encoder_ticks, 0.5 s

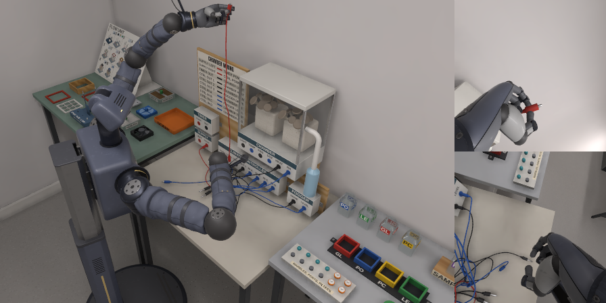R joints 112 63 -106 132 -88 83 -16, 414 -201 1030, 18 60 -78, 0 -79 -61, 9, tips 18 30 106, 18 64 108, 7 43 74, -10 40 66, -22 39 60. L joints 137 25 -77 75 -117 53 -36, 554 15 1678, 50 -85 17, -86 -50 0, 0, tips 17 -36 105, 19 -57 107, 6 -45 63, -10 -43 56, -22 -42 51. Torso joints 702. Base. Camera -143 -1209 2133, 39 69 -61, 88 -48 1
3320,2768,847,3549,1052,2994,1864,9,18,30,106,18,64,108,7,43,74,-10,40,66,-22,39,60,3610,2330,1174,2906,721,2649,1642,0,17,-36,105,19,-57,107,6,-45,63,-10,-43,56,-22,-42,51,702,0,0,2048

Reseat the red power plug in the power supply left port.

3320,2768,847,3549,1052,2994,1864,9,17,30,106,17,64,108,7,43,74,-10,40,66,-21,39,59,3610,2330,1174,2906,721,2649,1641,0,22,-60,90,25,-33,88,6,-45,63,-10,-43,56,-22,-42,51,702,0,0,2048
